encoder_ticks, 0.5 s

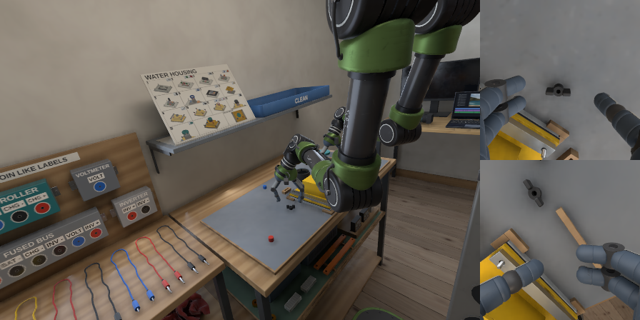R joints 33 11 86 41 -99 93, 490 -405 90, -2 2 -100, -50 -87 -1, 29, tips 0 -24 129, 12 23 130, -12 22 130. L joints -37 5 92 -36 -84 -110, 464 9 78, -3 -1 -100, 83 55 -3, 71, tips 0 45 145, 12 -44 147, -12 -43 147. Torso joints 728. Base. Camera -73 655 586, 74 -58 -35, -65 -74 -16
2427,2172,3029,2512,922,3106,29,0,-24,129,12,23,130,-12,22,130,1628,2103,3097,1637,1090,796,71,0,45,145,12,-44,147,-12,-43,147,728,0,0,2048

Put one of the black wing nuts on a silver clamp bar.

2498,2168,3061,2497,1015,3233,29,0,-24,129,12,23,130,-12,22,130,1626,2126,3038,1642,1127,819,72,0,45,145,12,-44,147,-12,-43,147,728,0,0,2048
